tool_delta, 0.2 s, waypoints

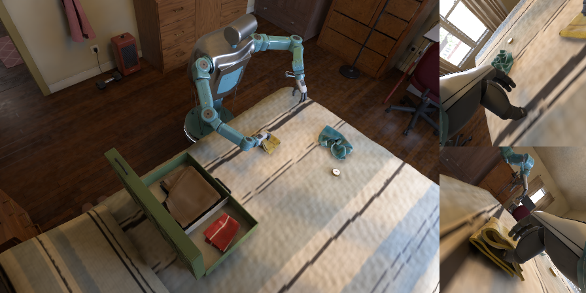R 388 1368 1121, 42 87 26, 65 -49 59, 36, tips 15 21 124, 21 72 125, 4 72 125. L 631 1263 1435, -2 100 3, -54 -4 84, 54, tips 15 -12 125, 21 -81 125, 4 -81 126. Base. Camera 1409, 6 79 61, 100 -7 0

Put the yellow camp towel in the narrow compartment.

R500489494508499500501t500499500i499501500m500501500 L500500500500500500501t500500500i500500500m500500500 B500500500
